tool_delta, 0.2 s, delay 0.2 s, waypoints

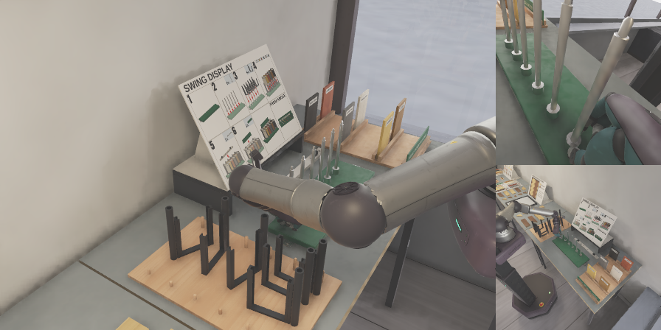R 115 750 935, -1 92 39, 100 -1 3, 5, tips 12 33 124, 16 62 125, 7 45 63, -10 43 56, -22 42 51. Base. Camera 773, 1 53 85, 100 -1 0

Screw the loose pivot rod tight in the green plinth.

R502500500489500526495t511520493i504480493m500500500r500500499l501499500 B500500500
